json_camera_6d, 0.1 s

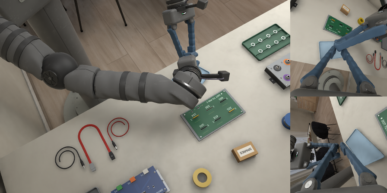R 160 -122 816, 25 -43 87, 27 89 36, 12. L 143 -136 829, 26 89 36, -79 42 -45, 18. Camera 811, -9 -45 -89
{"right": {"position": [0.160, -0.122, 0.816], "rotation": [0.931, -0.144, -0.336, 0.269, 0.892, 0.364], "gripper": 0.012}, "left": {"position": [0.143, -0.136, 0.829], "rotation": [0.554, 0.168, -0.815, -0.790, 0.416, -0.451], "gripper": 0.018}}

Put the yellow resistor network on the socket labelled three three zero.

{"right": {"position": [0.160, -0.122, 0.816], "rotation": [0.931, -0.144, -0.336, 0.269, 0.892, 0.364], "gripper": 0.001}, "left": {"position": [0.143, -0.136, 0.829], "rotation": [0.554, 0.168, -0.815, -0.790, 0.416, -0.451], "gripper": 0.009}}
